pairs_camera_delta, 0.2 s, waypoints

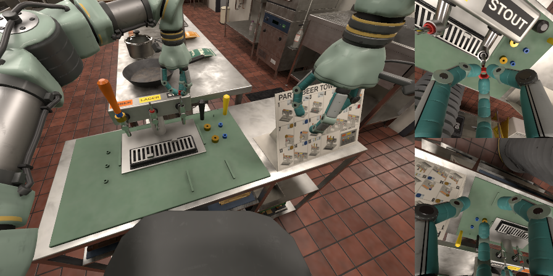R 229 -43 357, 0 67 74, -99 13 -11, 45, tips 0 -31 146, 26 16 146, -26 15 146. L -93 -162 567, 0 67 74, 21 -73 65, 11, tips 0 13 146, 11 -7 145, -13 -7 146. Base. Head 0 48. Camera 1383, 0 -67 -75

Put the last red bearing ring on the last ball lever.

R: position x=+1 y=+0 z=+1 grip=+1 thumb thumb_x=+0 thumb_y=+1 thumb_z=+0 index index_x=+0 index_y=+0 index_z=+0 middle middle_x=+0 middle_y=+0 middle_z=+0 | L: position x=+0 y=+1 z=+2 grip=-11 thumb thumb_x=+0 thumb_y=-5 thumb_z=-2 index index_x=-6 index_y=+4 index_z=-3 middle middle_x=+7 middle_y=+4 middle_z=-4 | base forward=+0 left=+0 turn_left=+0.0
